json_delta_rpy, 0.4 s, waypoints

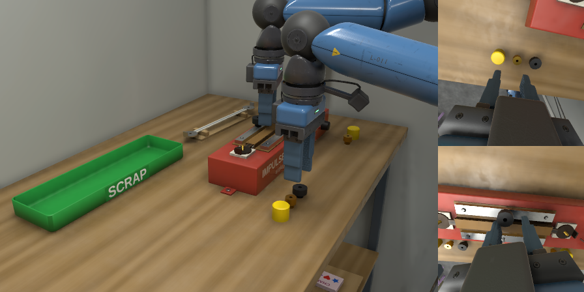R 544 37 94, 0 1 -100, 30 -95 -1, 38. L 386 228 87, 0 0 -100, 2 -100 0, 37. Camera 122 881 428, 50 -77 -40, -84 -54 -1

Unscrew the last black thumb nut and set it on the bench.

{"right": {"position": {"x": 6.2, "y": -26.8, "z": -2.1}, "rotation": {"roll": -0.7, "pitch": 0.1, "yaw": -0.4}, "grip": 0.39}, "left": {"position": {"x": -0.1, "y": -2.8, "z": 0.4}, "rotation": {"roll": 0.1, "pitch": 0.0, "yaw": 0.0}}}
